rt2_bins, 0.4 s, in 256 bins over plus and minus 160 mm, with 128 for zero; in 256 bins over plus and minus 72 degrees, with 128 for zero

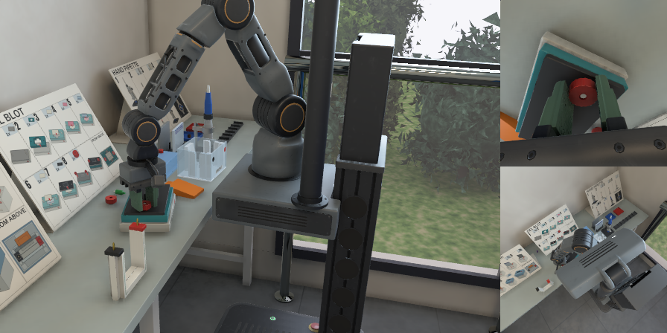R 322 277 74, 1 -1 -100, 55 84 0, 29. Base. Camera -199 1250 605, 24 -90 -37, -96 -27 4

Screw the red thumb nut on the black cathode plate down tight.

0 128 128 128 128 129 87 204 128 128 128
